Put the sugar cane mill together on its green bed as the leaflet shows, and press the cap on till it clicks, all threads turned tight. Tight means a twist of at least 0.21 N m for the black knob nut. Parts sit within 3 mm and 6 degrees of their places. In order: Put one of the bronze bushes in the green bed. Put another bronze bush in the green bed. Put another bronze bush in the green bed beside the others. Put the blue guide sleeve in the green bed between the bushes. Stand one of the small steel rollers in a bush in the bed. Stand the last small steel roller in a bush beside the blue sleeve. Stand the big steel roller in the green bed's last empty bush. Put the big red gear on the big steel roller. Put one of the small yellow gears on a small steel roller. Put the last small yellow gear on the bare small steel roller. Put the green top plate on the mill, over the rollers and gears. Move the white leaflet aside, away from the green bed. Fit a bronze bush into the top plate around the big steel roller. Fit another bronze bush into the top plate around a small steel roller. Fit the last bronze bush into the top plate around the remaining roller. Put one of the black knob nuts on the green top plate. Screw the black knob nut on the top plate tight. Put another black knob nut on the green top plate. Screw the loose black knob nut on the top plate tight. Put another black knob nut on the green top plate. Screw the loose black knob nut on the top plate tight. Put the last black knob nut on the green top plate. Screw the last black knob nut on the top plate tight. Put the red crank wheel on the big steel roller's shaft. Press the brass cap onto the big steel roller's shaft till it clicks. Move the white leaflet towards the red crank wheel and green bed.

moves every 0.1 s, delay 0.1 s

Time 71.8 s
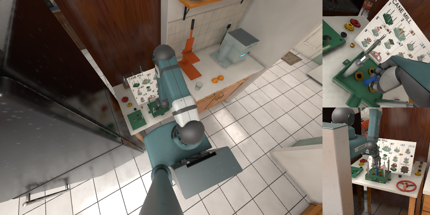C564 R497727361509599492459511590008t515535624i524558625m507559624e504584351

Rt500498500i500502500m500502500
Rt501496500i500504500m500505500
Rt501494500i500508500m500508500
Rt500494500i500508500m500507501
Ri500505500m500503501
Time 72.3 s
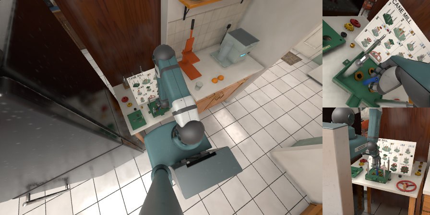C564 R497727361509599492459511590016t515531624i524562625m507563624e504584351

hold
R500495500
R500487500
R501481499
R501479499
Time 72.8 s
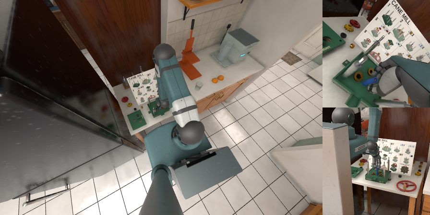C564 R497725361509599493459511590024t515527624i524567625m507566625e504581350

R500483500
hold
R500498500
hold
hold
